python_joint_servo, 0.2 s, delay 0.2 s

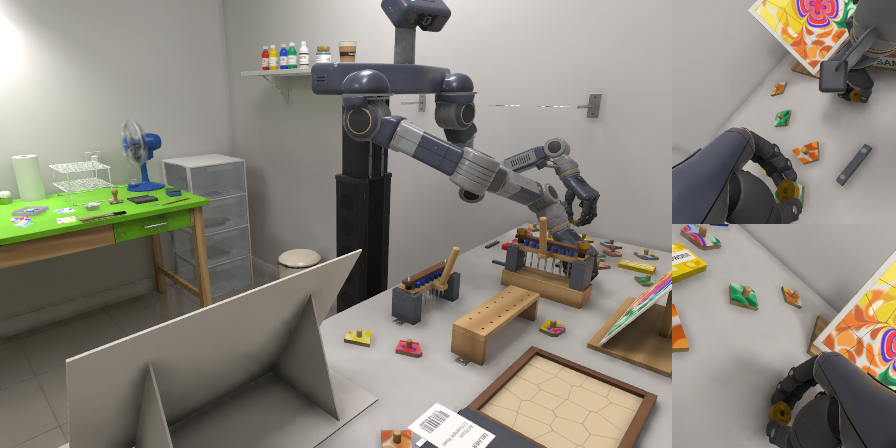R joints -19 68 -99 51 38 -64 91, 524 157 15, 0 0 -100, 100 0 0, 17, tips 16 30 124, 24 60 125, 6 63 126, -10 40 64, -21 39 57. L joints 81 31 -58 103 47 -85 -27, 446 353 118, 0 0 -100, -95 31 0, 16, tips 15 -29 124, 24 -59 125, 6 -61 125, -10 -43 56, -22 -42 51. Torso joints 615. Base. Camera 853 -1069 509, -69 66 -29, 70 72 -1
right.servo_j([-0.334, 1.185, -1.737, 0.891, 0.658, -1.115, 1.584])
right.gripper.move(0.017)
right.move_thumb(0.016, 0.030, 0.124)
right.move_index(0.024, 0.060, 0.125)
right.move_middle(0.006, 0.063, 0.126)
right.move_ring(-0.010, 0.040, 0.064)
right.move_little(-0.021, 0.039, 0.057)
left.servo_j([1.409, 0.534, -1.010, 1.804, 0.816, -1.477, -0.465])
left.gripper.move(0.016)
left.move_thumb(0.015, -0.029, 0.124)
left.move_index(0.024, -0.059, 0.125)
left.move_middle(0.006, -0.061, 0.125)
left.move_ring(-0.010, -0.043, 0.056)
left.move_little(-0.022, -0.042, 0.051)
torso.move(0.615)
base.move(0.000, 0.000, 0.000)

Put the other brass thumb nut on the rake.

right.servo_j([-0.306, 1.241, -1.744, 0.964, 0.697, -1.164, 1.583])
right.gripper.move(0.002)
right.move_thumb(0.017, 0.050, 0.117)
right.move_index(0.022, 0.051, 0.121)
right.move_middle(0.006, 0.052, 0.121)
right.move_ring(-0.010, 0.040, 0.059)
right.move_little(-0.021, 0.039, 0.054)
left.servo_j([1.410, 0.533, -1.010, 1.805, 0.816, -1.478, -0.465])
left.gripper.move(0.001)
left.move_thumb(0.016, -0.049, 0.118)
left.move_index(0.022, -0.052, 0.123)
left.move_middle(0.006, -0.050, 0.120)
left.move_ring(-0.011, -0.042, 0.056)
left.move_little(-0.021, -0.041, 0.052)
